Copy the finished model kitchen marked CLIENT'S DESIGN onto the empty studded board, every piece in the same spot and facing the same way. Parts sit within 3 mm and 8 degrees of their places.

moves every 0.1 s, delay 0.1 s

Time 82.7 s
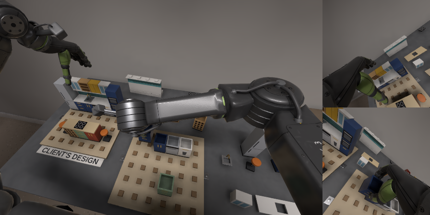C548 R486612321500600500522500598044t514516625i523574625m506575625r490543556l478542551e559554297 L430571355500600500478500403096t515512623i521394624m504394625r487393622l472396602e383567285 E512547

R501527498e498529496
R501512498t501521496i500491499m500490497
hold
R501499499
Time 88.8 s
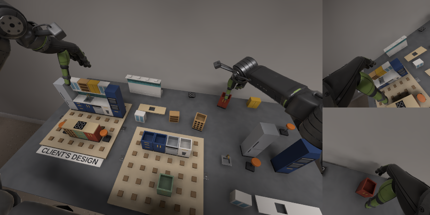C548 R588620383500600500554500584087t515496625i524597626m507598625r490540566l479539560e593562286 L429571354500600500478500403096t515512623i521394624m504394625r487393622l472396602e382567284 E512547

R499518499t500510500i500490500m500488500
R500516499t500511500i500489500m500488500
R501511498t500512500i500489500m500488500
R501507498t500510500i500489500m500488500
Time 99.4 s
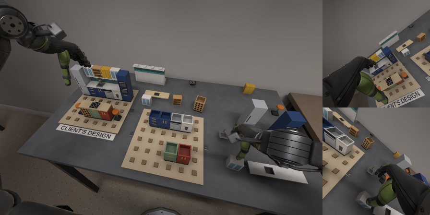C548 R573621307500600500519500598075t515502625i524592625m506591626r490540566l479540559e630556242 L429571355500600500478500403096t515512623i521394624m504394625r487393622l472396602e382567285 E512547

R548514483
R547515481
R545514479501501500500
R544514478
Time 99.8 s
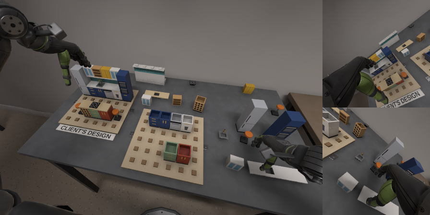C548 R594628300500600500520500598075t515502625i524592625m506591626r490540566l479540559e634556218 L429571355500600500478500403096t515512623i521394624m504394625r487393622l472396602e382567285 E512547

R539512479
R530509483
R519505490
R508502496
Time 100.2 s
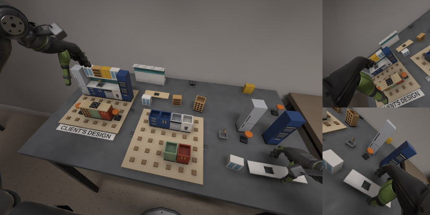C548 R609633292500600500520500598075t515502625i524592625m506591626r490540566l479540559e632555202 L429571355500600500478500403096t515512623i521394624m504394625r487393622l472396602e382567286 E512547

hold
hold
hold
hold
hold
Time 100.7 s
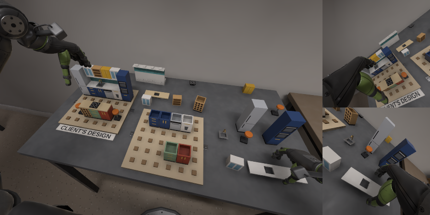C548 R610634291500600500520500598075t515502625i524592625m506591626r490540566l479540559e632555201 L429571355500600500478500403096t515512623i521394624m504394625r487393622l472396602e382567285 E512547

R499499499
hold
R499499499
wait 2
R501505499500499500500t500504500i500495500m500496500
R502512499m500495500
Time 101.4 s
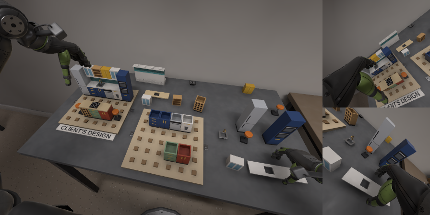C548 R610634291500600500520500598075t515502625i524592625m506591626r490540566l479540559e632555201 L429571355500600500478500403096t515512623i521394624m504394625r487393622l472396602e382567285 E512547

R502514499t500504500i500495500
R501512499i500499500m500499499
R500509499t500509500i500496500m500496499r500500499l500500499
R500505499t500503500i500498500m500498500r499500500l500499500
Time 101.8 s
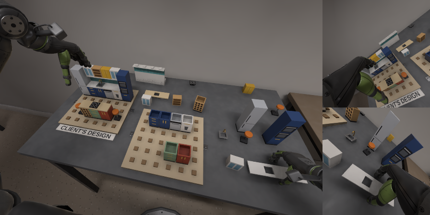C548 R611640291500600500519500598066t515506625i524587625m506587625r490540566l479540559e632555203 L429571355500600500478500403096t515512623i521394624m504394625r487393622l472396602e382567285 E512547

Rt500509500i499495500m500495500r500500498l500500499
R499500498t500497500i500501500m500501500r500500501l500500501
Ri500502500m500502500l500500501
R500499499
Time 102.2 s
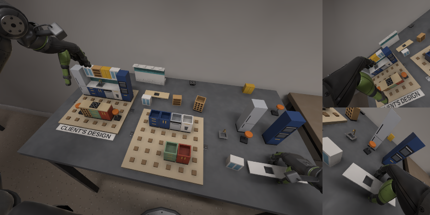C548 R611641291500600500519500598058t515511625i523584625m506584625r490540565l479539559e633556204 L429571355500600500478500403096t515512623i521394624m504394625r487393622l472396602e382567285 E512547

Rt500506500i500494500m500494500
Rt500511500i500488500m500488500
Rt500511500i500488500m500488500
Rt500502500i500499500m500499500
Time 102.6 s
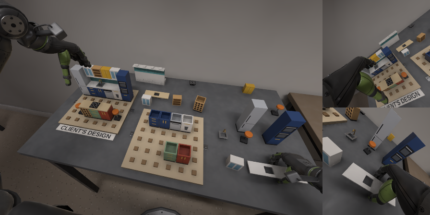C548 R611641291500600500519500598047t515515625i524577626m506577625r490540566l479539560e633556204 L429571355500600500478500403096t515512623i521394624m504394625r487393622l472396602e382567285 E512547

Rt500508499i500499500m500499499r500500498l500500498
Rt501515497i499496499m500496498r500500497l501500497
Rt501516497i499493499m500493498
Rt501517497i499489498m500489498r500500497l501501497
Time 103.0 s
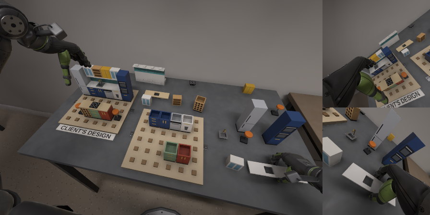C548 R611641291500600500519500598045t515518624i524578626m507578625r490540564l479539557e633556204 L429571355500600500478500403096t515512623i521394624m504394625r487393622l472396602e382567285 E512547

Rr500500497
Rl500500498
Ri499491499m499491498r500500497l500500498
R499497499
R499487499t501518497r500501497l500501498
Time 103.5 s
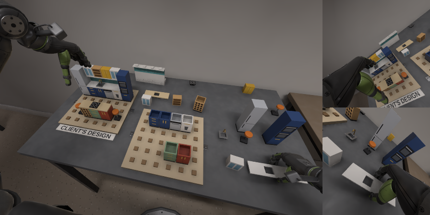C548 R611641291500600500519500598044t515517624i524576625m507576625r490540561l479540554e633556204 L429571355500600500478500403096t515512623i521394624m504394625r487393622l472396602e382567285 E512547

R500474499
R499462499
R495456501r500501498l500501498
R483464507
